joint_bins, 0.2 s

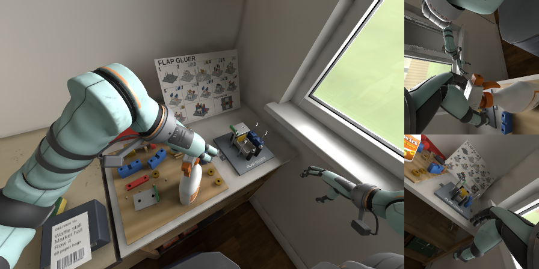R joints -67 47 47 141 74 -31 14, 235 -466 819, 17 -1 -98, 98 -8 18, 64, tips 13 1 105, 18 78 105, 4 77 105. L joints 76 14 -34 113 109 -110 -4, 383 -112 964, 34 -26 -90, 60 80 0, 63, tips 13 -1 104, 18 -77 105, 3 -78 105. Torso joints 152. Base. Head -22 36. Camera 201 -35 1259, 58 -30 -76, -36 -93 9

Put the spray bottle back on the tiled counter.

128 128 128 128 128 128 128 203 128 128 128 128 128 128 128 128 128 120 126 126 129 122 129 123 202 128 128 128 128 128 128 128 128 128 128 128 128 128 128 128
